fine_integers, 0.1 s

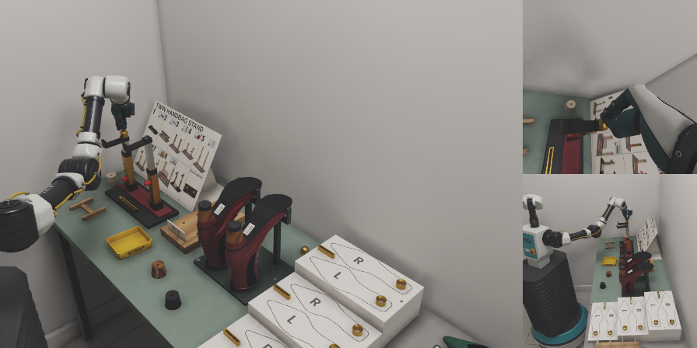R 697 -427 282, 5 -1 -100, 100 -1 5, 0, tips 14 46 120, 25 47 125, 4 49 123, -10 44 54, -23 43 49. Base. Camera -993 -502 1076, 83 -21 -52, -25 -97 0
69657,-42712,28159,22062,21800,480,0,1414,4627,11998,2519,4697,12466,433,4921,12275,-1049,4369,5364,-2270,4312,4880,0,0,0

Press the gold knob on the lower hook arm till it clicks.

69559,-42753,27038,22169,21907,361,0,1407,4315,12087,2666,5109,12596,451,5383,12705,-1044,4213,5874,-2162,4099,5286,1,-1,1
